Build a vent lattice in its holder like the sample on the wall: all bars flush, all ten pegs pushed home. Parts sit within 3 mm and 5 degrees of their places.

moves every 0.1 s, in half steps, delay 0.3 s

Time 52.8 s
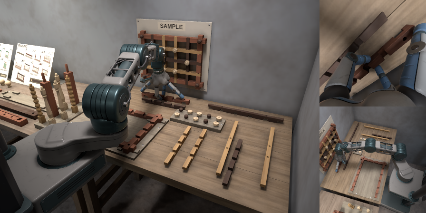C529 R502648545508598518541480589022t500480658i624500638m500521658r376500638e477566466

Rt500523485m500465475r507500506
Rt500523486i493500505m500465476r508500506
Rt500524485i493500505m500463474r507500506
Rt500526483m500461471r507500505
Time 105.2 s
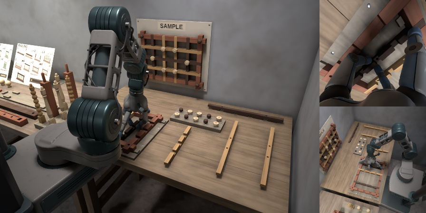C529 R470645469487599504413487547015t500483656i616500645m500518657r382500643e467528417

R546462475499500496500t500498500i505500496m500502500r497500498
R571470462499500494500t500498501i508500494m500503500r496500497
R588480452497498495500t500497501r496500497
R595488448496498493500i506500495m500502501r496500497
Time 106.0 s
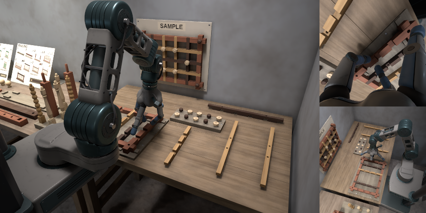C529 R492634456493600503412492546022t500479657i622500640m500521657r377500639e471524404

R579512458496498493500
R564516463499500494500e523520491
R544524476e520520496
R524526487499500496500
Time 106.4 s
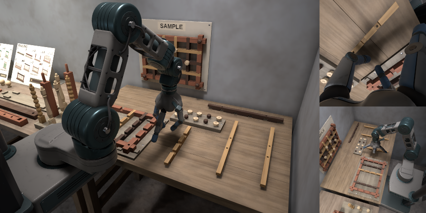C529 R512635445497600501410497544023t500479657i624500638m500521658r376500638e477526402

R509518496
hold
hold
hold
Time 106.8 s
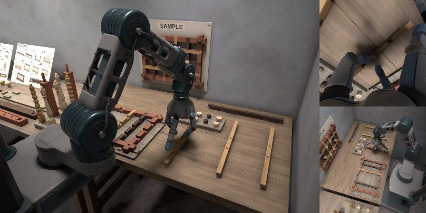C529 R520640441500600500410500544023t500479657i624500638m500521658r376500638e480529402

R498512502
R498524500
R500528500
R500526500
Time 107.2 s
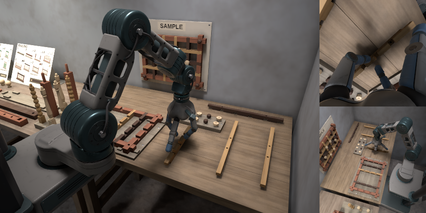C529 R520641441500600500410500544023t500479657i624500638m500521658r376500638e481529402

R500520500
R500516500
hold
hold
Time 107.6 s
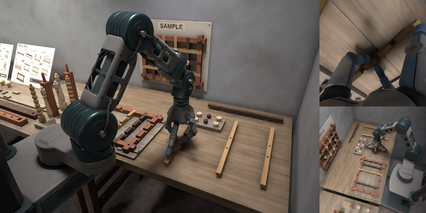C529 R520646441500600500410500544023t500479657i624500638m500521658r376500638e483531404

R500500500
Rt500504501m500494500
hold
Rt500505500
Rt500506500m500495500
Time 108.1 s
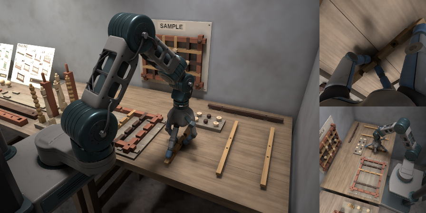C529 R520648441500600500410500544023t500479657i624500638m500521658r376500638e483532405

Rt500508496i499500501m500488494r501500501
Rt500517490i496500503m500474484r504500503
Rt500521486i493500506m500467476r507500506
Rt500518489m500471480
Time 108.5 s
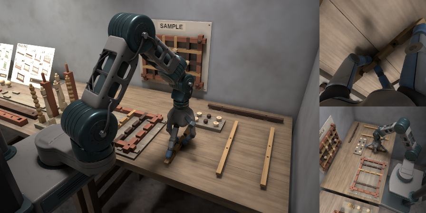C529 R520648441500600500410500544013t500484658i624500638m500516658r376500638e483532405

Rt500519489i493500505m500469479r507500505
Rt500520488i493500505m500468478r507500505
Ri493500505m500467477r507500505
R500488500
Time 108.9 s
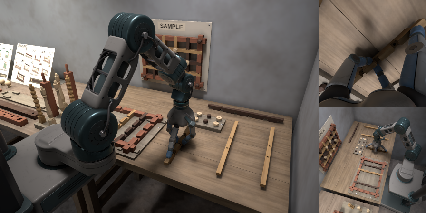C529 R520648441500600500410500544009t500486657i619500643m500514657r382500644e483532405

R500468500i493500505r507500505
R489448507
R469436517i493500505
R445442531500500502500
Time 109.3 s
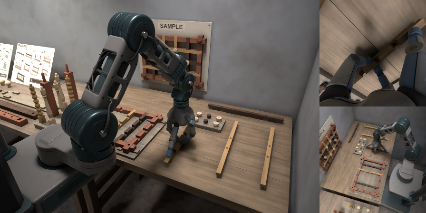C529 R520645441500600500410500544009t500486657i616500644m500514657r383500644e482530403

R425460541501502504500
R412478546
R407488549499500504500
R407494551499500504500
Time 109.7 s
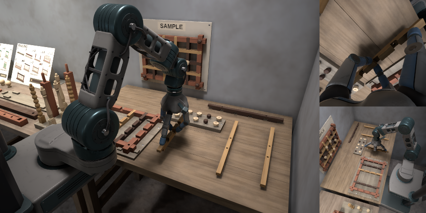C529 R509633447500600501411499545009t500486657i616500645m500514657r383500644e474525401

R409498551501500504500
R409500551501500504500
R407500549501500504500e479502527
R407500551501500504500e480504529
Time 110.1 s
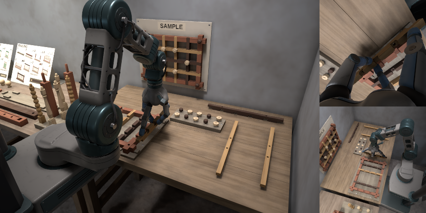C529 R490632457498600501411498546009t500486657i615500645m500514657r383500644e468523405

R407500549501500504500e478508531
R407500549501500504500
R408500549501502504500
R411502551501500506500
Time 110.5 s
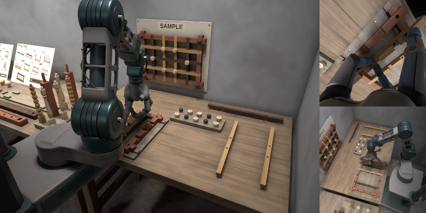C529 R470632468496600501411496546009t500486657i615500645m500514657r383500644e463523411

R412504548
R419508543501500504500
R431510538
R449516528
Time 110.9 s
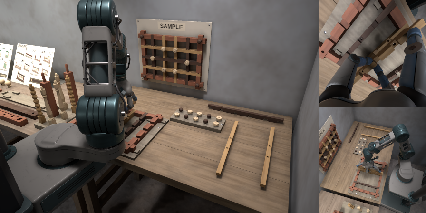C529 R450632479493600501412493546009t500486657i615500645m500514657r383500644e458525420

R467522518
R483520508500500502500
hold
R500500500
